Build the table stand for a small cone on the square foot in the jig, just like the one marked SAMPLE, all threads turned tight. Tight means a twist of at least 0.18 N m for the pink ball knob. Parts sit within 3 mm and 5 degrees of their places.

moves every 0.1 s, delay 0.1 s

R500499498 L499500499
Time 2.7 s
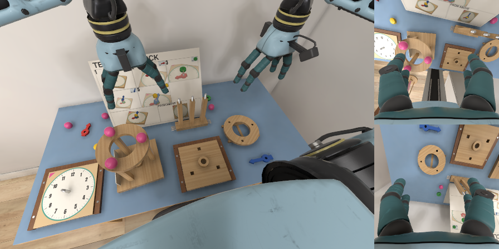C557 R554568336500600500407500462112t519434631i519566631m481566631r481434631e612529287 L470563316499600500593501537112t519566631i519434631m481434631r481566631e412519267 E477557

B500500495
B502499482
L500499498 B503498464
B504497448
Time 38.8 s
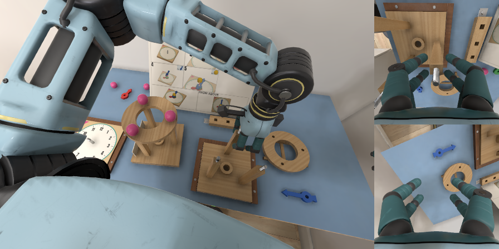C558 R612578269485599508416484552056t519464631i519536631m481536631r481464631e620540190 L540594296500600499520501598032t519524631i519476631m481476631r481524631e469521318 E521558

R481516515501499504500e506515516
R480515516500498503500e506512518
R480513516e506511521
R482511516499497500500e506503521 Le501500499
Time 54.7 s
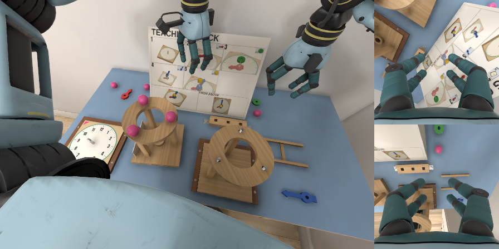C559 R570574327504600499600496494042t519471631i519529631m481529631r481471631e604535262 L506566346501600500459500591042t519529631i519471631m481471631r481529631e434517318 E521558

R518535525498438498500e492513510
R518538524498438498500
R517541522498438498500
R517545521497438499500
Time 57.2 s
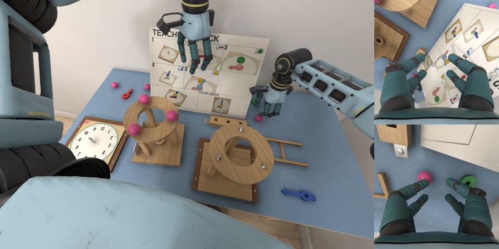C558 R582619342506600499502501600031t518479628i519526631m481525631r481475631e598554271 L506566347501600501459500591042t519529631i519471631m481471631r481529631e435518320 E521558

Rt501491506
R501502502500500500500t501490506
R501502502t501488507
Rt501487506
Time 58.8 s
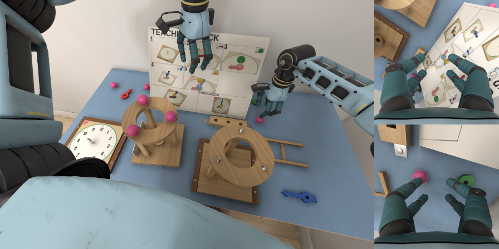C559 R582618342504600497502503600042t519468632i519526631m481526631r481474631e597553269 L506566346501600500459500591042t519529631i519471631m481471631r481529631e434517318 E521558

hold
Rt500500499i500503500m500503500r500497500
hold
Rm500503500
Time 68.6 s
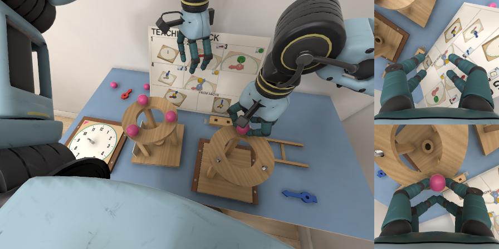C559 R540577299506600506428500570022t518483630i519520631m481505626r481495626e604535262 L506566346501600500459500591042t519529631i519471631m481471631r481529631e434517318 E521558

R503500493499548500500
R503500489499568499500
R502500488500576499500e499489498
R500500487500579499500e499487497
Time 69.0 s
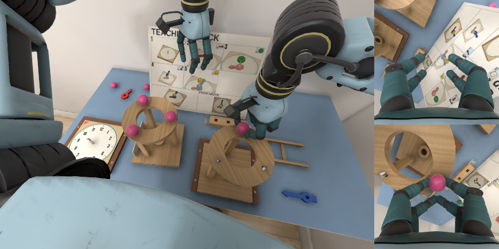C559 R541578297507600502467500594022t518483630i519520631m481505626r481495626e604534262 L506566346501600500459500591042t519529631i519471631m481471631r481529631e434517318 E521558

R498500488500581499500
R496500488500581499500
R494500489500581500500
R492500491500581500500e499488496
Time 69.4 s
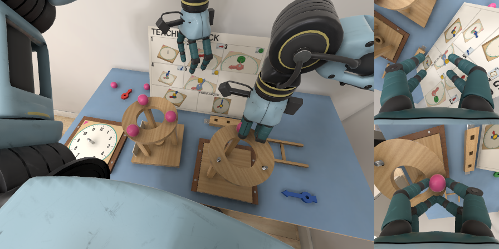C559 R540578293507600496549500587022t518483630i519520631m481505626r481495626e604530261 L506566346501600500459500591042t519529631i519471631m481471631r481529631e434517318 E521558

R490500493500581500500
R489500496500582500500
R488500498500582500500
R489500500500582500500e498486495
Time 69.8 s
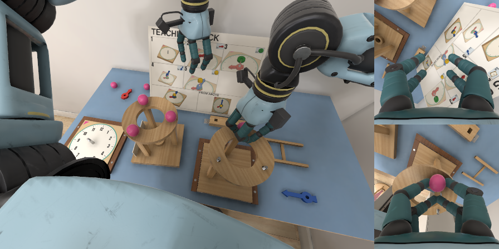C559 R537578291502600492598500520022t518483630i519520631m481505626r481495626e603527260 L506566346501600500459500591042t519529631i519471631m481471631r481529631e434517318 E521558

R489500502500581500500e498485494
R490500505500581500500t500524489i500459475e498484493
R492500507500581500500e497484493
R494500509500581500500e497483492
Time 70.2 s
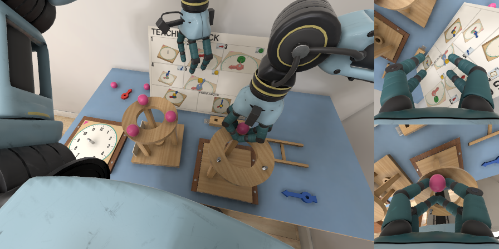C559 R533578293495600494572499431022t518483630i519520631m481505626r481495626e602521258 L506566346501600500459500591042t519529631i519471631m481471631r481529631e434517318 E521558

R496500510500581500500
R498500510501581500500
R500500510501581500500
R503500510501581500500
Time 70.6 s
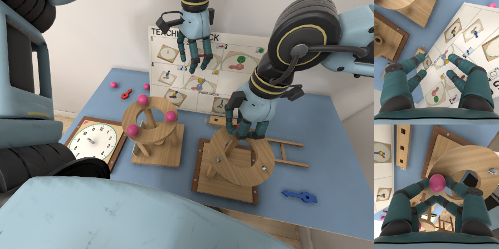C559 R532578296492600499505499400022t518483631i519520631m481505626r481495626e601517256 L506566346501600500459500591042t519529631i519471631m481471631r481529631e434517318 E521558

R505500509501582500500e491477490
R508500508500582500500e489476489
R509500506500582500500
R511500504501581500500
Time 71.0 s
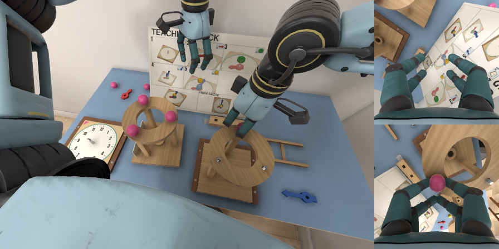C558 R534578299494600505428499431022t518483631i519520631m481505626r481495626e599510253 L506566346501600500459500591042t519529631i519471631m481471631r481529631e434517318 E521558

R511500502501577499500t500519492i499467483m500483490r500517489
R508499500501557499500t500507498i500488496m500494497r500506497
R505499499500534499500t500499500i500501500m500501500r500499500
Rt500497500i500503500m500503500r500497500
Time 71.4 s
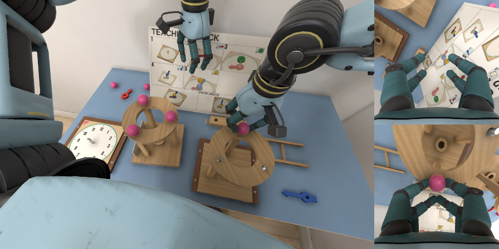C558 R537578300500600508400500502024t518481631i519521631m481506626r481494627e594503249 L506566346501600500459500591042t519529631i519471631m481471631r481529631e435517318 E521558

R501499499500504500500t500495500i500505500m500505500r500495500
R500498499500499500500t500491500i500509500m500514503r500485503
R499498499500493500500t501493500m500515504r500484504
R495497499500473500500t501496500i500502500m500514504r500485504
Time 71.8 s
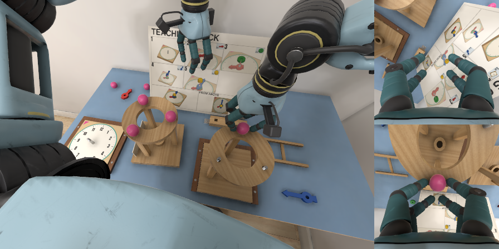C559 R537577300501600508400500505037t518475631i519527631m481514628r481486628e594502249 L506566346501600500459500591042t519529631i519471631m481471631r481529631e434517318 E521558

R492497498500451500500m500509502
R490498496500432501500i500497500m500506501r500495501
R490499494500423501500i500498500r500497500e513522511
R491500492500420501500r500498500
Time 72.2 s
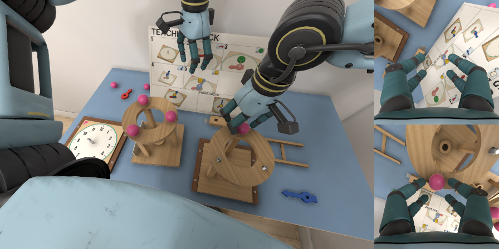C559 R535577300497600507409500458039t519473631i519528631m481525631r481475631e596506251 L506566346501600500459500591042t519529631i519471631m481471631r481529631e434517318 E521558

R492500490500419501500
R494500489500418500500
R496500488500418501500
R499500488500418501500
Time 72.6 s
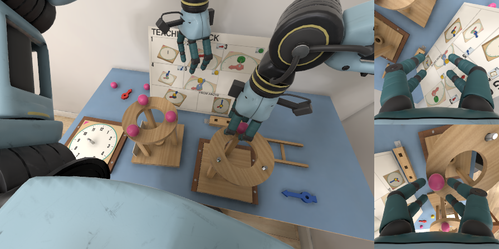C559 R532577296492600501484499401039t519473631i519527631m481527631r481473631e601515255 L506566346501600500459500591042t519529631i519471631m481471631r481529631e434517318 E521558

R502500488500418501500e506520508
R505500488500418500500e505518507
R507499489500418500500e503517507
R508499491500418500500e503517507
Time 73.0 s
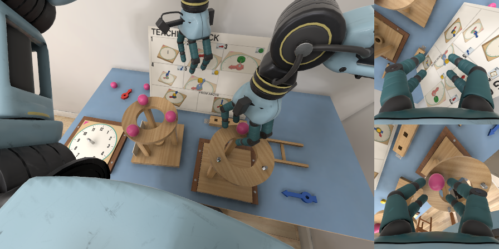C559 R533577293494600495565500424039t519473631i519527631m481527631r481473631e602520257 L506566346501600500459500591042t519529631i519471631m481471631r481529631e434517318 E521558

R510499493499418501500e503517507
R511500496499418501500e502516507
R511500498499417500500
R511500500500417500500
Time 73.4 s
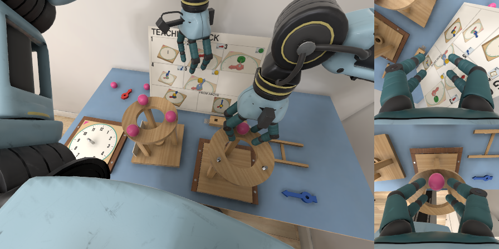C559 R536577291499600491599500489039t519473631i519527631m481527631r481473631e603524259 L506566346501600500459500591042t519529631i519471631m481471631r481529631e434517318 E521558

R511500502500418500500
R510500505500418500500e501513504
R509500507500418500500e501513504
R506500509500418500500e500511504
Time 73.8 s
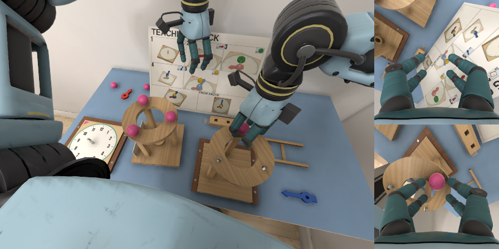C559 R540577293506600495564500577039t519473631i519527631m481527631r481473631e604530261 L506566346501600500459500591042t519529631i519471631m481471631r481529631e434517318 E521558

R504500510500418500500e500512504
R501500510500418500500e500512504
R499500510500418500500e501512503
R497500510500418500500e500510503
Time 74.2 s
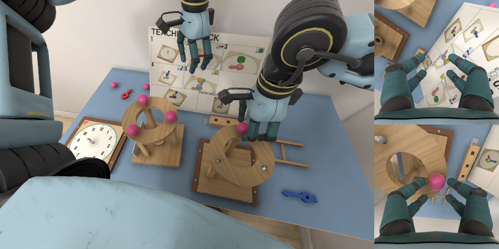C559 R541577296508600500493500600039t519473631i519527631m481527631r481473631e604532262 L506566346501600500459500591042t519529631i519471631m481471631r481529631e434517318 E521558

R495501509500422500500
R496501506500442500500
R497501503500465500500
hold
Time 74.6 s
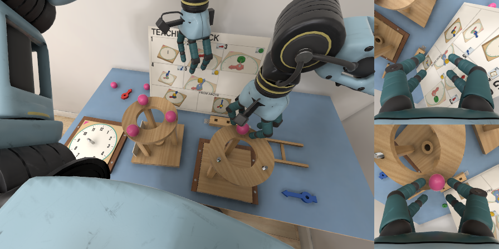C559 R540577299505600506427500568039t519473631i519527631m481527631r481473631e604536262 L506566346501600500459500591042t519529631i519471631m481471631r481529631e434517318 E521558

hold
hold
hold
Rt500506500i500494500m500495500r500505500
R500500499500501499500t500512500i500488500m500489500r500511500
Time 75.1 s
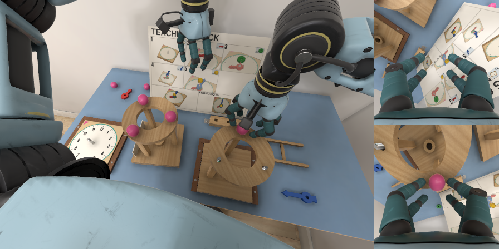C559 R539577299505600506421500561039t519473631i519527631m481527631r481473631e604536263 L506566346501600500459500591042t519529631i519471631m481471631r481529631e434517318 E521558

Rt500512500i500488500m500489500r500511500
Ri500492500
R501500499501502500500t500507496i500486494m500489495r500511495
R501501498501507500500t500516491i500471485m500478488r500522488
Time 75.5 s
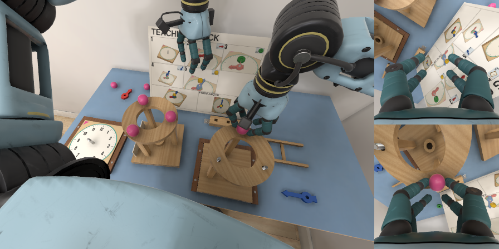C559 R539577299506600506422501562024t519481632i519521632m481516631r481484631e604536263 L506566346501600500459500591042t519529631i519471631m481471631r481529631e434517318 E521558

R503501496501527500500t500523487i500462477m500470481r500530481
R504500493500550500500i500464479m500477486r500523486
R505499490500568500500t500526488i500463478m500479487r500521487
R504499488500577500500
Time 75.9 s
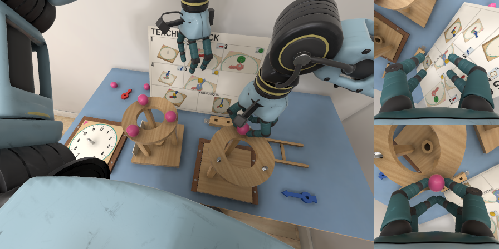C559 R540578298507600505436500577022t519481630i519519631m481505625r481495625e604536262 L506566346501600500459500591042t519529631i519471631m481471631r481529631e434517318 E521558

R502499487500581500500e501489496
R499499487500582500500e500487496
R496499488500582500500
R494499489500582500500
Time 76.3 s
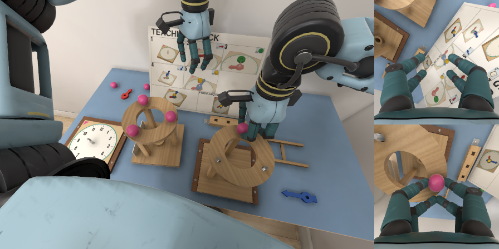C559 R541578295508600499514500599022t519481630i519519631m481505625r481495625e604533261 L506566346501600500459500591042t519529631i519471631m481471631r481529631e434517318 E521558

R492499490500582500500
R491499492500582500500e499488496
R490499494500583500500e499486495
R489499496500583500500e498485495
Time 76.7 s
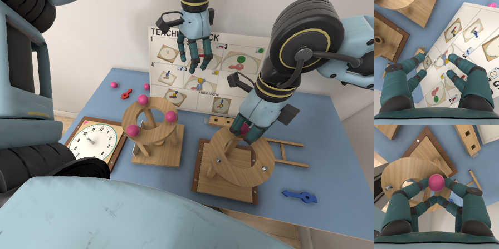C559 R539578292505600493584500554021t519481630i519519631m481505625r481495625e604529261 L506566346501600500459500591042t519529631i519471631m481471631r481529631e434517318 E521558

R488499499501583500500e498486495
R488499501501582500500e498486495
R489499504501582500500e497484494
R491499506500582500500
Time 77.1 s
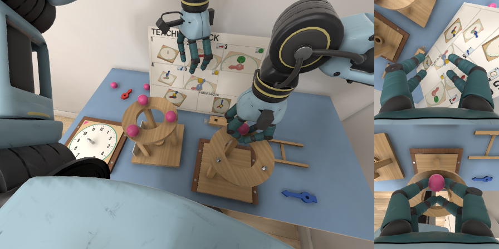C559 R535578291498600492595500470021t519481630i519519631m481505625r481495625e603525259 L506566346501600500459500591042t519529631i519471631m481471631r481529631e434517318 E521558

R493499508500582500500
R495499509500582500500
R497499510501582500500
R499499511501583500500e493478491
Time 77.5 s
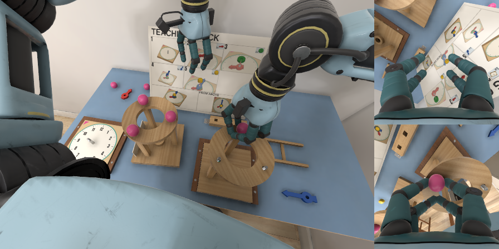C559 R532578294493600496539499408021t519481630i519519631m481505625r481495625e602520257 L506566346501600500459500591042t519529631i519471631m481471631r481529631e434517318 E521558

R502499511501583500500
R504499510501583500500
R507499508501582500500
R509499507501582500500
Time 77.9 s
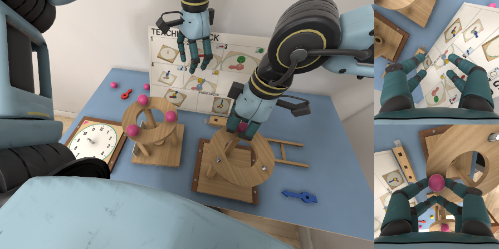C559 R533578298493600504445500417021t519481630i519519631m481505625r481495625e599511254 L506566346501600500459500591042t519529631i519471631m481471631r481529631e434517318 E521558

R510499505501582500500e487476489
R511499503500578500500t500519493i500470485m500484491r500516491e485476489
R508498501500558500500t500507498i500489496m500494497r500506497e488481492
Rt500499500i500501500m500501500r500499500
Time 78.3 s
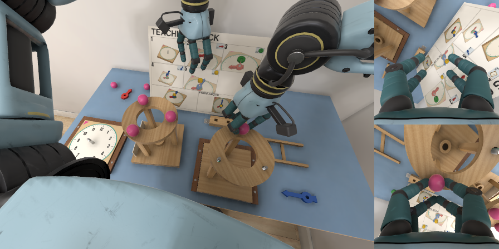C559 R536578300498600508403500477022t519481630i519519631m481505626r481495626e596506251 L506566346501600500459500591042t519529631i519471631m481471631r481529631e434517318 E521558

Rt500497500i500503500m500503500r500497500
R501498499t500495500i500505500m500505500r500495500
R500498499500500500500t500492500i500507500m500514503r500486503
R499498499500494500500t500494501i500505500m500515504r500485504
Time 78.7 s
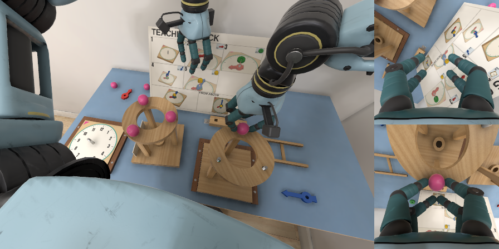C559 R537578300501600508400500506030t519477630i519523631m481509626r481491626e595503250 L506566346501600500459500591042t519529631i519471631m481471631r481529631e434517318 E521558

R496498498500473500500t500498501m500514504r500486504
R493498497500450500500m500509503r500491503
R491499496500432500500m500506501r500494501
R490500494500423500500m500504501r500496501
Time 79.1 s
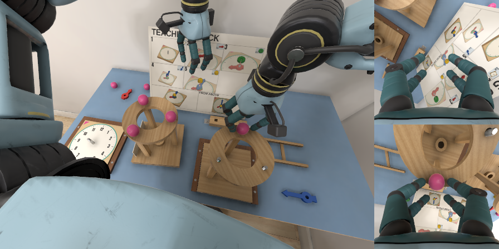C558 R536577300499600508401500486038t519473631i519527631m481523630r481477630e596505251 L506566346501600500459500591042t519529631i519471631m481471631r481529631e434517318 E521558

R491500492500420500500
R492500490500418500500
R494500489500418501500e508522509
R497500488500418501500
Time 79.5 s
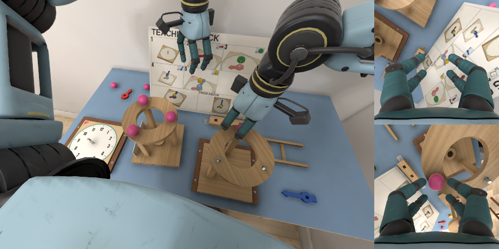C559 R533577298494600504444500417038t519473631i519527631m481527631r481473631e600513254 L506566346501600500459500591042t519529631i519471631m481471631r481529631e434517318 E521558

R500500488499418501500
R502499488500418500500
R504499488500418500500
R506500489500418500500e503517508
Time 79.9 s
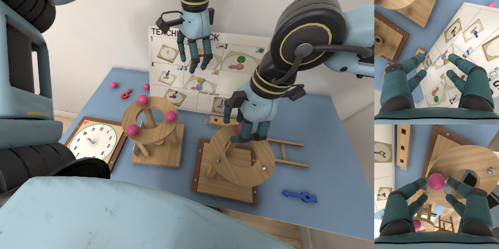C559 R532577294493600497537500407038t519473631i519527631m481527631r481473631e602520257 L506566346501600500459500591042t519529631i519471631m481471631r481529631e434517318 E521558

R508500491499418500500e503516507
R510500493499418500500e502515507
R511500495499418500500e502515506
R511500497500418500500
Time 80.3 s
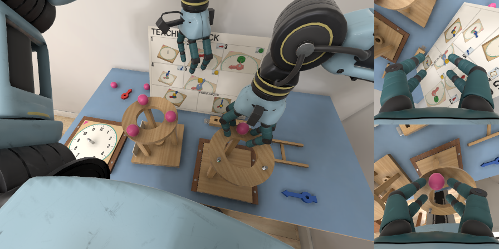C559 R535577292497600493591500458038t519473631i519527631m481527631r481473631e603524259 L506566346501600500459500591042t519529631i519471631m481471631r481529631e434517318 E521558

R512500500500418500500
R511499502499418500500
R510499505499418500500
R508500507499418500500e501512504
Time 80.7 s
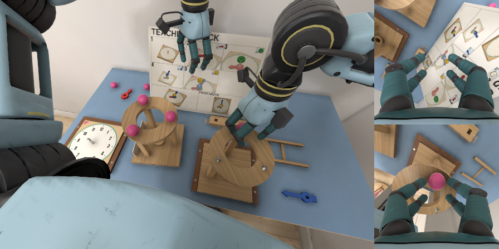C559 R538577292504600493591500542038t519473631i519527631m481527631r481473631e604529260 L506566346501600500459500591042t519529631i519471631m481471631r481529631e434517318 E521558

R506500509500417500500e500509503
R504500510500417500500
R502500510500417500500
R500500511500418500500e500501500
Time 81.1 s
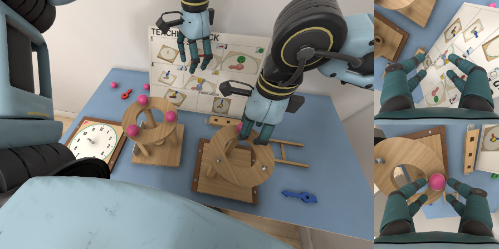C559 R541577295508600499515500599038t519473631i519527631m481527631r481473631e604533262 L506566346501600500459500591042t519529631i519471631m481471631r481529631e434517318 E521558

R497500510500418500500e501499499
R495501509500422500500
R496501506500442500500
hold
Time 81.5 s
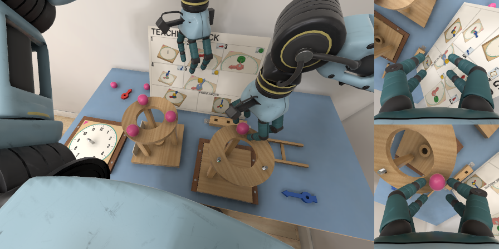C559 R540577298506600505436500577038t519473631i519527631m481527631r481473631e604534262 L506566346501600500459500591042t519529631i519471631m481471631r481529631e434517318 E521558

R499500501500485500500
hold
hold
hold
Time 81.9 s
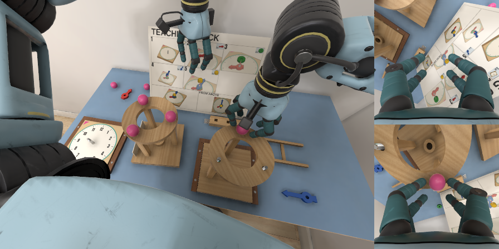C559 R539577299505600506422500562038t519473631i519527631m481527631r481473631e604534262 L506566346501600500459500591042t519529631i519471631m481471631r481529631e434517318 E521558

hold
R500500499t500506500i500494500m500494500r500506500
R500501499501501499500t500512500i500488500m500488500r500512500
Rt500512500i500488500m500488500r500512500
Rt500502500i500497500m500497500r500503500
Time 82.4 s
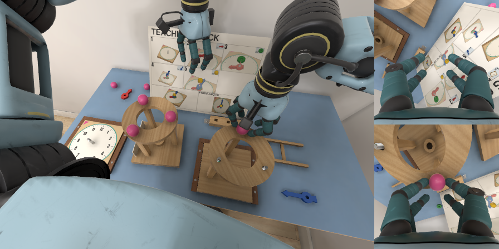C559 R539578299505600506422500562025t519480632i519522631m481520631r481480631e604534262 L506566346501600500459500591042t519529631i519471631m481471631r481529631e434517318 E521558

R500500499500502500500t500509496i500485494m500488495r500512495
R501501498500507500500t500518491i500470485m500476487r500524487
R502500496500527500500t500525487i500463478m500468480r500532480
R504500493500550500500m500476485r500524485
